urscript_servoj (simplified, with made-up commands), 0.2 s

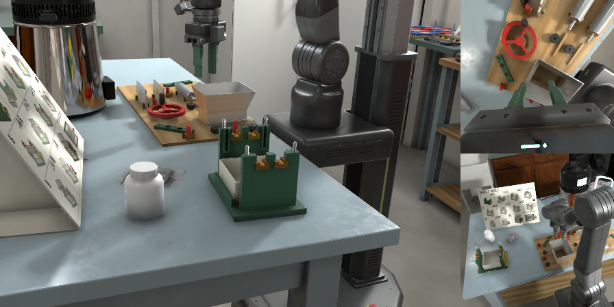R joints -12 12 107 1 61 68, 397 9 970, 0 1 -100, -83 -56 -1, 46. Torso joints 398. Base. Camera 823 1241 1256, -35 -86 -36, -93 37 3
servoj([-0.2159, 0.2026, 1.8658, 0.0103, 1.0691, 1.1873])
rq_move(149)
set_torso([0.398])
set_base([0.000, 0.000, 0.0000])

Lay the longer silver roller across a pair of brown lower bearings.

servoj([-0.0610, 0.2080, 1.8765, -0.0033, 1.0559, 1.1785])
set_base([0.000, 0.000, 0.0001])
